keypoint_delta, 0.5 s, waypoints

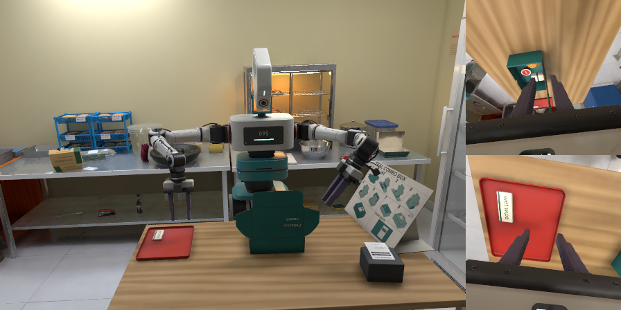R -254 661 1329, 1 99 -17, 100 -1 2, 60. L 352 537 1186, -55 83 0, 0 0 -100, 33. Base. Camera 768, -1 27 96, 100 3 0

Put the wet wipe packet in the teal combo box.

R387514522502498501493500500 L500500500500500500500500500 B500500500
